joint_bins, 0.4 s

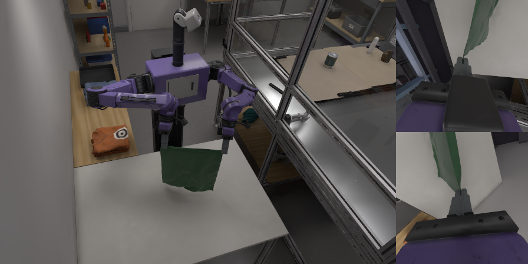R joints 121 56 78 118 47 116 -39, 496 -237 333, 38 -22 -90, 78 -45 44, 2. L joints 93 14 112 69 -72 -107 -33, 639 7 353, 38 -22 -90, -78 45 -44, 2. Torso joints 756. Base. Camera 1357 -528 1329, -63 34 -70, 41 91 7

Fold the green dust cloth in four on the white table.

132 127 127 126 126 130 125 0 130 127 130 126 126 131 125 0 128 128 128 128
